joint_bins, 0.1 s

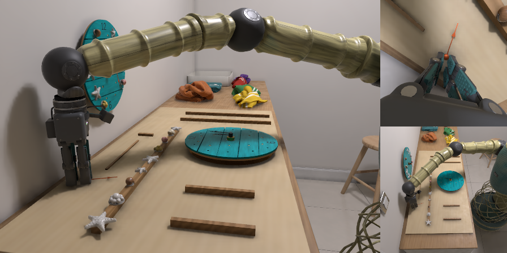R joints 106 -5 48 40 -46 -78 25, 983 86 30, 0 0 -100, -15 99 0, 11. Torso joints 473. Base. Camera 775 708 317, -6 -96 -28, -100 6 -1

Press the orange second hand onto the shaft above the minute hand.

129 128 128 128 128 127 128 15 128 128 128 128
